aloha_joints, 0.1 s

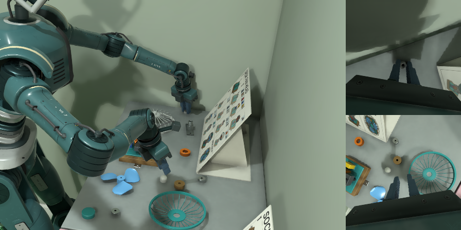R joints 75 55 -95 120 -126 62 -131, 448 -169 114, 39 18 -91, 42 -91 0, 21. L joints 66 36 -83 44 -115 61 -122, 620 416 16, 22 21 -95, 68 -73 -1, 17. Torso joints 443. Base. Camera 274 -1269 882, 15 87 -46, 99 -13 8
[1.153, 0.627, -1.448, 0.775, -2.003, 1.067, -2.126, 0.15, 1.303, 0.953, -1.666, 2.097, -2.201, 1.075, -2.282, 0.19, 0.443, 0.000, 0.000, 0.000]

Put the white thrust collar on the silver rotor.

[1.169, 0.665, -1.454, 0.867, -2.015, 1.102, -2.084, 0.00, 1.303, 0.954, -1.666, 2.097, -2.201, 1.075, -2.282, 0.19, 0.443, 0.000, 0.000, 0.000]
